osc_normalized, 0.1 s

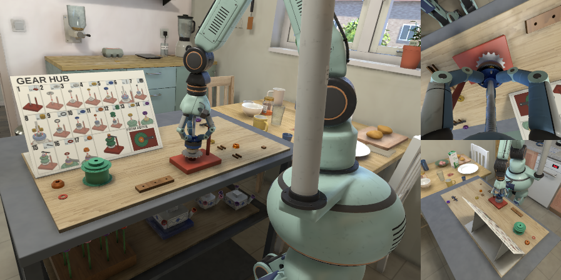R 325 123 107, 1 0 -100, 84 55 1, 25, tips 0 -22 131, 17 9 132, -17 10 132. Base. Camera -295 715 466, 62 -68 -39, -71 -70 8

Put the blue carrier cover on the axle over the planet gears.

[0.001, 0.000, 0.046, 0.000, 0.000, 0.000, 0.51, 0.000, -0.042, 0.006, 0.058, 0.037, 0.006, -0.052, 0.025, 0.006, 0.000, 0.000, 0.000]
